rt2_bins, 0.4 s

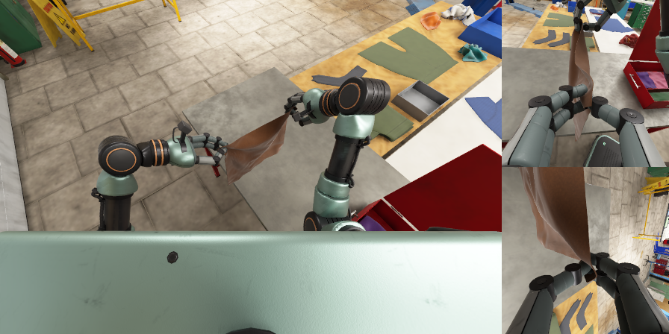R 529 -126 1202, 55 38 -74, 61 42 67, 0, tips 0 -1 142, 12 3 145, -12 3 144. L 392 80 1200, 37 -79 -50, -88 -47 8, 0, tips 0 4 142, 12 -5 145, -12 -4 144. Base. Head 0 63. Camera 116 1 1637, 45 0 -89, 0 -100 0

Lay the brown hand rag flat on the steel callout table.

0 129 127 121 128 128 128 255 128 128 128 128 128 128 128 128 128 129 128 121 131 125 128 255 128 128 128 128 128 128 128 128 128 128 128 128 128 128
